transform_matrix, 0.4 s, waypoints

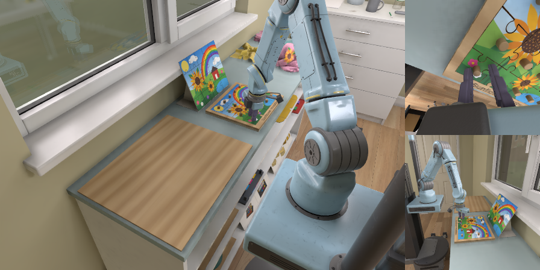R 372 -301 835, 1 0 -100, 73 -69 1, 25. Base. Camera 72 604 1504, 40 -67 -63, -86 -51 0
matrix: 0.688 0.725 0.008 0.372 0.725 -0.688 -0.004 -0.301 0.003 0.008 -1.000 0.835; gripper: 0.025
base: 0.000 0.000 0.000

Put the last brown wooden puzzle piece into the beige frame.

matrix: 0.688 0.726 0.009 0.371 0.726 -0.688 -0.005 -0.301 0.002 0.010 -1.000 0.856
